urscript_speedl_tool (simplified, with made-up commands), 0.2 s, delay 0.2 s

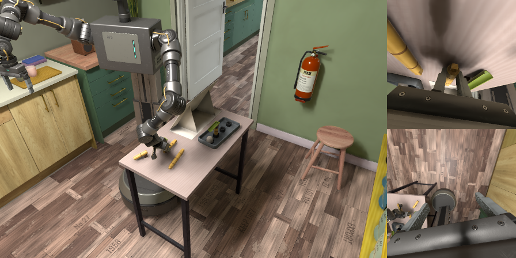R -823 618 1158, 0 100 0, -96 0 28, 110. L -178 1112 1290, 31 79 53, -86 0 51, 23. Base. Camera 1134, -1 60 80, 100 1 0

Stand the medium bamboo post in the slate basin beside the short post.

right: speedl(in_tool([0.000, 0.000, 0.000, 0.00, 0.00, 0.00]), a=5)
right: rq_move(0)
left: speedl(in_tool([-0.130, -0.063, -0.027, -0.07, 0.36, 0.58]), a=5)
left: rq_move(255)
set_base([0.000, 0.000, 0.00])
